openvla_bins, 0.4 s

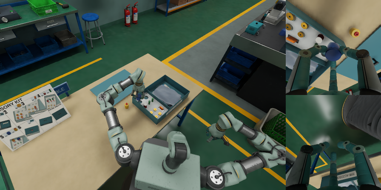R 451 288 982, -5 64 77, -97 -22 11, 27, tips 0 -21 146, 19 11 147, -19 11 147. L -35 8 1181, -4 61 79, -94 25 -24, 39, tips 0 27 147, 24 -13 146, -25 -15 147. Base. Camera 1062, 5 -64 -77

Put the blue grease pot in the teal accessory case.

128 128 128 128 128 128 48 128 128 128 128 128 128 128 128 128 163 105 164 128 128 128 43 128 127 128 128 128 128 128 128 128 128 128 128
